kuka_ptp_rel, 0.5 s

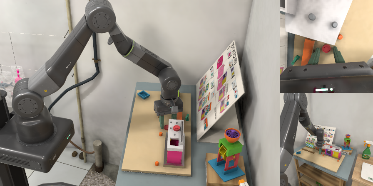R joints -29 51 79 1 51 84, 547 205 36, 0 0 -100, -83 -55 0, 39. Torso joints 474. Base. Camera 803 -1018 1090, -24 78 -58, 95 30 0

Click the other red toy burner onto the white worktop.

PTP_REL {A1 -0.07, A2 0.59, A3 0.17, A4 0.05, A5 -0.82, A6 0.03}
GRIP(0.0)
